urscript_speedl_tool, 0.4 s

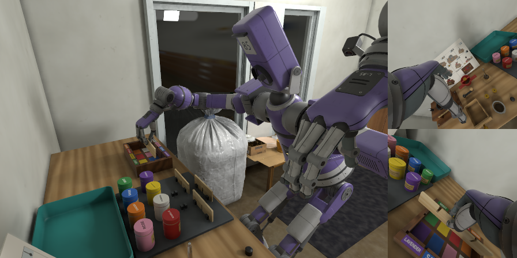R -222 403 914, -4 100 1, -80 -3 -60, 1, tips 16 37 124, 21 54 126, 4 52 124, -12 49 122. L 176 169 271, 0 100 0, 93 0 37, 96, tips 15 12 123, 21 -106 124, 4 -106 125, -13 -107 122. Base. Camera 528, -1 36 93, 100 3 0

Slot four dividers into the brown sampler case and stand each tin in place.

speedl(in_tool([-0.081, -0.014, 0.048, 0.00, -0.01, -0.03]), a=5) # right
rq_move(255) # right
set_thumb([-0.004, -0.001, 0.000]) # right
set_index([0.000, -0.002, -0.003]) # right
set_middle([0.000, 0.000, 0.000]) # right
set_ring([-0.001, 0.003, 0.000]) # right
speedl(in_tool([0.000, 0.000, 0.000, 0.00, 0.00, 0.00]), a=5) # left
rq_move(0) # left
set_thumb([0.000, 0.000, 0.000]) # left
set_index([0.000, 0.000, 0.000]) # left
set_middle([0.000, 0.000, 0.000]) # left
set_ring([0.000, 0.000, 0.000]) # left
set_base([0.000, 0.000, 0.000])
